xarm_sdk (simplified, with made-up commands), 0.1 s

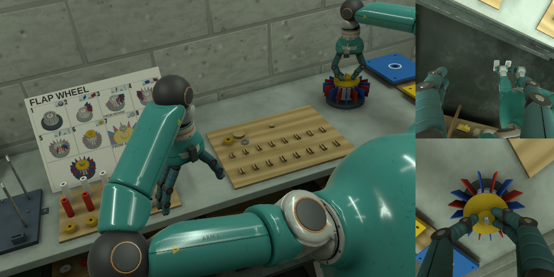R 531 -468 102, 0 -2 -100, 83 56 -1, 22, tips 0 -19 145, 12 19 146, -12 20 146. L 311 319 208, 0 0 -100, 0 -100 0, 126, tips 0 75 145, 12 -74 147, -12 -74 147. Base. Camera -270 594 777, 71 -41 -57, -57 -81 -13
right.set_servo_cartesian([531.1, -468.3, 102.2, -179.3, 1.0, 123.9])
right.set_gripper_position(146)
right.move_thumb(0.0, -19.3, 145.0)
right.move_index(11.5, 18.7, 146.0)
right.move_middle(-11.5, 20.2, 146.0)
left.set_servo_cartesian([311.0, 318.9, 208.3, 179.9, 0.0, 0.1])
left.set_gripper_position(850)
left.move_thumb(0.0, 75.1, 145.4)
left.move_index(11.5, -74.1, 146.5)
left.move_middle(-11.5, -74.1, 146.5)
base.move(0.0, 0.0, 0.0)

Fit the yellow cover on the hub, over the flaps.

right.set_servo_cartesian([531.4, -469.7, 94.6, -179.2, 1.0, 123.9])
right.set_gripper_position(45)
right.move_thumb(0.0, -11.7, 142.5)
right.move_index(11.5, 12.7, 145.0)
right.move_middle(-11.5, 14.7, 145.0)
left.set_servo_cartesian([311.2, 318.8, 208.4, 180.0, 0.0, 0.1])
base.move(0.1, 0.2, 0.0)
